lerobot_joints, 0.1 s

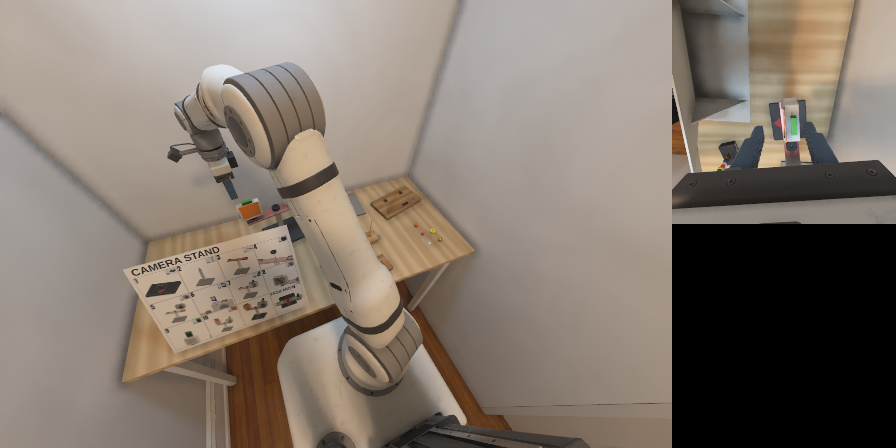R joints -22 29 85 0 66 -75, 601 219 314, 1 1 -100, 99 12 1, 50. Torso joints 507. Base. Camera -6 121 774, 59 -25 -77, -38 -92 0
{"j1.pos": -21.9, "j2.pos": 28.9, "j3.pos": 84.6, "j4.pos": 0.2, "j5.pos": 66.0, "j6.pos": -75.1, "grip.pos": 45, "t1.pos": 507.0, "forward.pos": 0.0, "left.pos": 0.0, "turn_left.pos": 0.0}

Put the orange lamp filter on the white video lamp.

{"j1.pos": -21.9, "j2.pos": 28.4, "j3.pos": 83.2, "j4.pos": 0.3, "j5.pos": 67.9, "j6.pos": -75.1, "grip.pos": 45, "t1.pos": 506.9, "forward.pos": 0.0, "left.pos": 0.0, "turn_left.pos": 0.0}
